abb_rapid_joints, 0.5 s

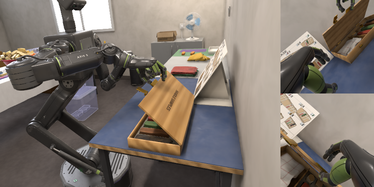R joints 74 82 -72 124 41 -47 57, 514 -325 194, 45 4 -89, 89 5 45, 34, tips 15 22 124, 24 70 125, 6 71 125, -10 40 66, -21 39 60. L joints 11 -2 -23 129 -164 73 172, 441 -16 104, 40 -30 -86, -67 54 -50, 60, tips 15 -9 124, 24 -85 125, 6 -84 125, -10 -40 66, -21 -39 60. Torso joints 337. Base. Camera 563 -1076 446, -15 91 -37, 99 13 -9
T_ROB_R: MoveAbsJ [74.3,82.0,-71.7,124.0,41.0,-47.0,57.2], vmax, fine, tool0;
T_ROB_R: g_MoveTo 33.8;
T_ROB_R: Set_thumb [15.2,21.8,124.5];
T_ROB_R: Set_index [23.7,70.4,125.3];
T_ROB_R: Set_middle [6.4,70.7,125.2];
T_ROB_R: Set_ring [-9.8,40.4,66.2];
T_ROB_R: Set_little [-21.4,39.3,59.8];
T_ROB_L: MoveAbsJ [11.0,-1.5,-23.2,129.5,-164.4,73.4,171.7], vmax, fine, tool0;
T_ROB_L: g_MoveTo 60.3;
T_ROB_L: Set_thumb [15.1,-9.2,123.9];
T_ROB_L: Set_index [23.7,-84.6,125.4];
T_ROB_L: Set_middle [6.1,-84.4,124.9];
T_ROB_L: Set_ring [-9.7,-40.2,66.3];
T_ROB_L: Set_little [-21.0,-38.7,59.7];
Set_torso [337.3];
Set_base [0.0,0.0,0.0];

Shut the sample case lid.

T_ROB_R: MoveAbsJ [64.2,88.6,-76.1,132.8,15.9,-40.3,77.1], vmax, fine, tool0;
T_ROB_R: g_MoveTo 33.9;
T_ROB_R: Set_thumb [15.3,21.9,124.3];
T_ROB_R: Set_index [23.7,71.0,125.2];
T_ROB_R: Set_middle [6.4,70.4,125.2];
T_ROB_R: Set_ring [-9.9,40.4,65.9];
T_ROB_R: Set_little [-21.4,39.3,59.5];
T_ROB_L: MoveAbsJ [11.0,-1.5,-23.2,129.5,-164.5,73.4,171.7], vmax, fine, tool0;
T_ROB_L: g_MoveTo 60.2;
T_ROB_L: Set_thumb [15.2,-9.3,123.9];
T_ROB_L: Set_index [23.6,-84.7,125.2];
T_ROB_L: Set_middle [6.1,-84.8,124.8];
T_ROB_L: Set_ring [-9.8,-40.3,66.3];
T_ROB_L: Set_little [-20.8,-38.6,59.7];
Set_base [0.2,-0.2,0.0];
